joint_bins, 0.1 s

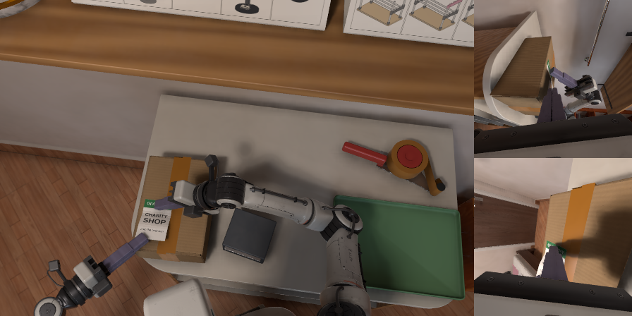R joints 46 31 -48 114 59 -70 90, 490 10 131, 35 63 -69, -33 -61 -72, 0. L joints 9 60 -34 119 133 -28 14, 417 81 139, 35 -92 -15, 16 -9 98, 0. Torso joints 304. Base. Camera 117 -50 1239, 35 -15 -92, -37 -93 1

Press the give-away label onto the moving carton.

127 128 128 128 128 128 128 0 129 128 128 129 128 128 129 28 128 128 128 128
